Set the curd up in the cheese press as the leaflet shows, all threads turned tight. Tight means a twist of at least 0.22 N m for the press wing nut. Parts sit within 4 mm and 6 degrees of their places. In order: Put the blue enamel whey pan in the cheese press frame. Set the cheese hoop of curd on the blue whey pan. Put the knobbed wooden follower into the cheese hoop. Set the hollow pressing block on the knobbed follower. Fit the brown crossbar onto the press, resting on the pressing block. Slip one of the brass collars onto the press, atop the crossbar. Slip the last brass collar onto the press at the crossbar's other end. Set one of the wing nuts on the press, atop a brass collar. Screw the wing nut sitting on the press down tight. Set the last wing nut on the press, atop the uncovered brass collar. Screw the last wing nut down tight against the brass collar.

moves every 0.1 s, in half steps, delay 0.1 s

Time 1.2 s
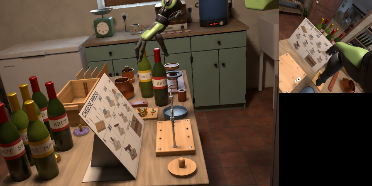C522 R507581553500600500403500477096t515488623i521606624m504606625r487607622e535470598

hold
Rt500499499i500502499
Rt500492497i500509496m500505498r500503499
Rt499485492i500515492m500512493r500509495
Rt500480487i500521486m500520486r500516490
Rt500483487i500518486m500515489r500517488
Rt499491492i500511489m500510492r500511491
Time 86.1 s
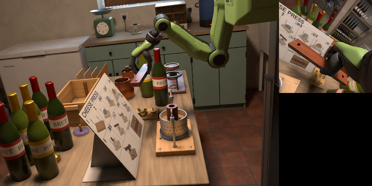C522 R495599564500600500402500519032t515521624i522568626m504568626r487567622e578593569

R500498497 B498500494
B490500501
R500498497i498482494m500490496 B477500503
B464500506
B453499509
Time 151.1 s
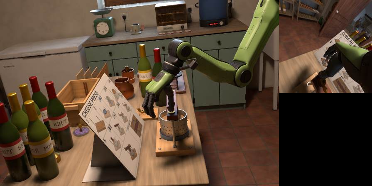C522 R506613489500600500408500460056t516510625i523581626m506581626r490540566e584600528

R498500554500518500500t498503499
R522502546500512500500t497502499
R539502532500506500500t496500499
R548502508500496500500
R548500482500486500500t498496500
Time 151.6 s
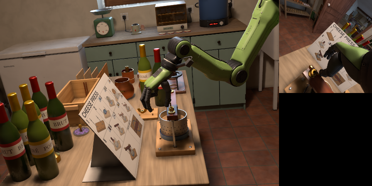C522 R509613500500600500404500471049t514517624i523581626m506581626r490540566e588605535

R536500460500480500500t499495500
R520500447500478500500t501495501
R496500446500482500500t503495501
R475500457500490500500
R459500477500500500500t505501500
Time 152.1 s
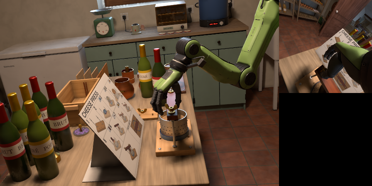C522 R514614489500600500410500456058t511508624i523581626m506581626r490540566e590604527

R450500497500508500500t505504500
R455500523500514500500t503506500
R467500543499520501500t501507500
R488500553499520501500t498507500
R511500552500516500500
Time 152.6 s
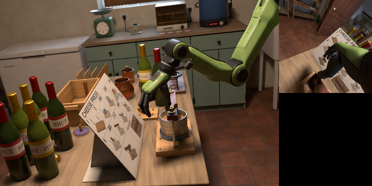C522 R504613493500600500406500466054t520512624i523581626m506581626r490540566e584601531

R532502539t495502500
R546502519500500500500t495499500
R549502492500490500500t496497500
R545502468500482500500t498495500
R526500453500478500500t499494500
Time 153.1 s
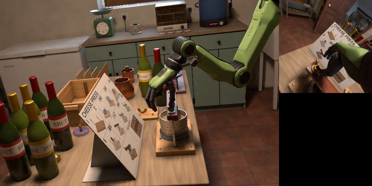C522 R513614498500600500406500467049t513517624i523581626m506581626r490540566e591606533

R506500445500480500500t501495500
R482500452500486500500t503496500
R464500465t505499500
R453498488500504500500t505502501
R451500513500512500500t504505501
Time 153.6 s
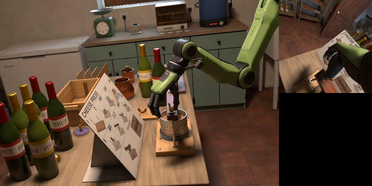C522 R511614487500600500411500455059t514507624i523581626m506581626r490540566e587602526

R461500537499518501500t502507500
R478500551499520501500t499507500
R502500552500518500500t497506500
R523502545500512500500t495503500
R541502526500504500500
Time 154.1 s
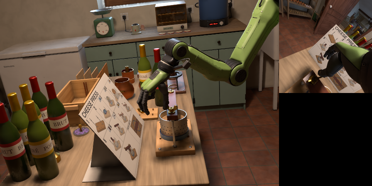C522 R506614499500600500404500471049t518517625i523581626m506581626r490540566e586603534

R550502503500494500500t496498500
R546502478500484500500t497496500
R536500457501478499500t499495500
R515500447501480499500t501494500
R492500448500484500500
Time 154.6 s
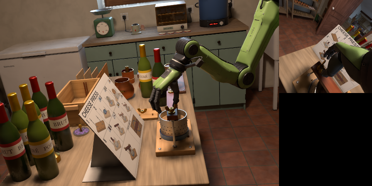C522 R516614494500600500408500460052t511514624i523581626m506581626r490540566e592606530

R473500459t504497500
R457500478500500500500t505500500
R451500502500510500500t505503500
R452500526499516501500t503506500
R470500546499520501500t500507500
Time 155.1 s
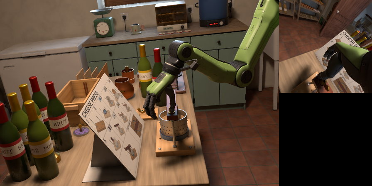C522 R506614488500600500409500459059t517507624i523581626m506581626r490540566e585601528

R492500554500520500500t498507500
R516500549500514500500t496505500
R534502536
R547502512500496500500t495499500
R549502489500488500500t496496500
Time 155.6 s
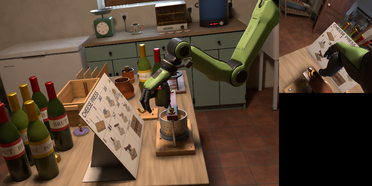C522 R509614500500600500404500471048t516518624i523581626m506581626r490540566e588605535

R541500467500482500500t498495500
R526500450500478500500t500494500
R502500446500482500500t502495500
R481500451500488500500t504496500
R470500468t505499500
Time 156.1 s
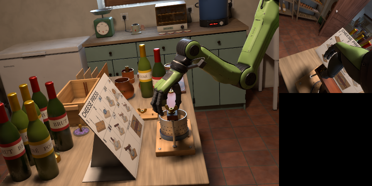C522 R515614490500600500410500456056t511510624i523581626m506581626r490540566e591604527

R466498484t504502501
R466498501500506500500t503505501
R469500509500508500500
R476502516500510500500t500508500
R481502520499510501500t498509500
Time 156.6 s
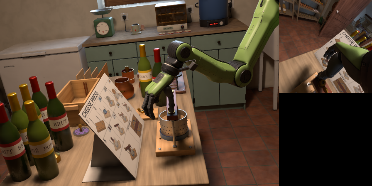C522 R506614488500600500409500459060t519506625i523581626m506581626r490540566e585601527

R486502523499508501500t496510500
R489502523501506501500t494511499
R492502523500506500500t491511499
R492502520500506500500t490510499
R493502516t488509499
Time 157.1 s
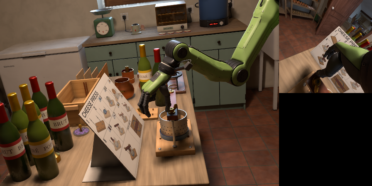C522 R504614493500600499406500467055t526511624i523581626m506581626r490540566e584601531

hold
Rt484508500
R496502504t482507500
Rt480507499
Rt478507499
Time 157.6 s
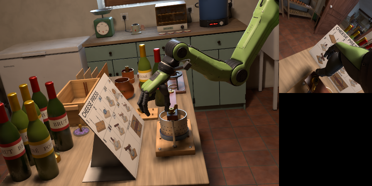C522 R504614494500600500405500468054t528512624i523581626m506581626r490540566e584601531

Rt476507499
Rt475507498
Rt475507498
Rt475507498
R497504503t474507498
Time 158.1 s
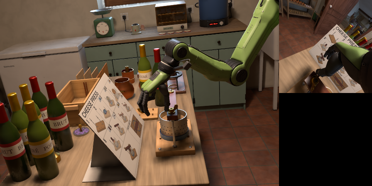C522 R504614494500600499405500468054t527512624i523581626m506581626r490540566e584601531

R499504496500494500500
R505502480500488500500t473507498
R509492473500484500500t473507497
R507472479t474507496
R501454493500496500500
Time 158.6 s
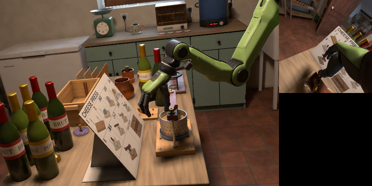C522 R505613490500600499407500464050t514516624i523581626m506581626r490540566e584600528

R500452508497504500500
R496468524497514497500t510495502
R488492553500524494500t515494503
R480512578503532494500t515494503
R477526595506532494500t509497501
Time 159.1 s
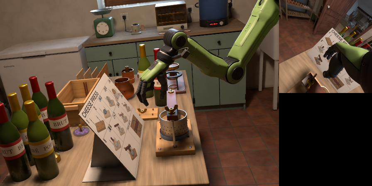C522 R503606499502600498403502477051t509515624i523581626m506581626r490540566e579598535

R479528599508532494500
R482528599508532494500
R480526601508532497500
R479524602510530498500
R482524602508530500500
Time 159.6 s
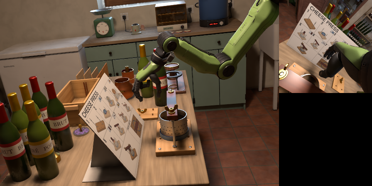C522 R498613526507600504400507507053t515513624i523581626m506581626r490540566e577598552

R482522602508530500500
R485522602508528500500
R486524601508528500500
R487528599508528500500
R483534598507526501500
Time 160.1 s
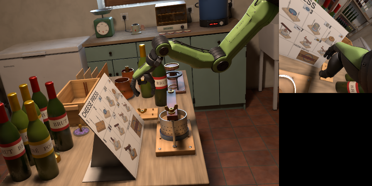C522 R493621556510599509407506537053t515513624i523581626m506581626r490540566e577595568

R474542589504524501500
R459552571499520504500
R448558553494516509500
R445562536492510511500
R450556538492508511500
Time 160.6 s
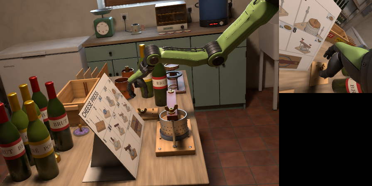C522 R484634573508600506415503552053t515513624i523581626m506581626r490540566e574591571

R466548559496512510500
R481538579497516509500
R494532584499518507500
R500524569499518504500
R502520547497516503500
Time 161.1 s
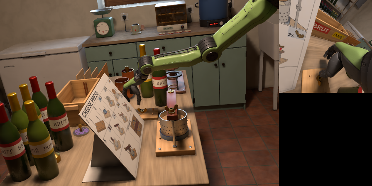C522 R477646591501600502423500563053t515513624i523581626m506581626r490540566e569585573

R503516523497510503500
R503508508499504501500
hold
R501498501
hold
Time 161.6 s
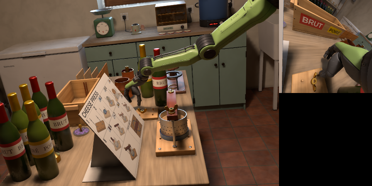C522 R477648596500600500427500568053t515513624i523581626m506581626r490540566e568584574

hold
R501512501500498500500
R503524503500496500500
R501526501500494500500
R500522497500494500500
